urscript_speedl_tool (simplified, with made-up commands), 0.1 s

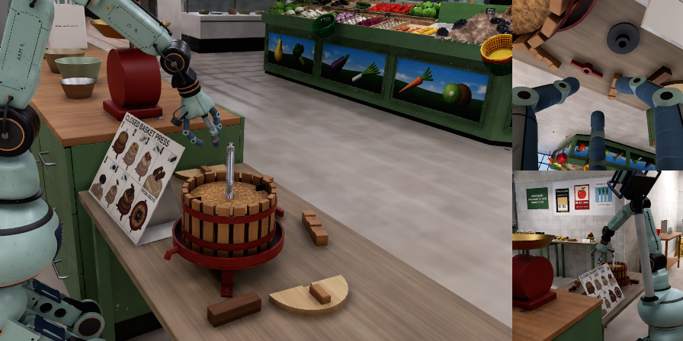R -110 423 1311, 33 92 22, -48 -3 87, 47, tips 0 -32 146, 27 16 147, -27 16 147. Base. Camera 701, 2 37 93, 100 -4 0

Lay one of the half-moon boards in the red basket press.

speedl(in_tool([-0.091, 0.205, 0.159, -0.06, 0.36, -1.27]), a=5)
rq_move(170)
set_thumb([0.000, 0.000, 0.000])
set_index([0.000, 0.000, 0.000])
set_middle([0.000, 0.000, 0.000])
set_base([0.000, 0.000, 0.00])
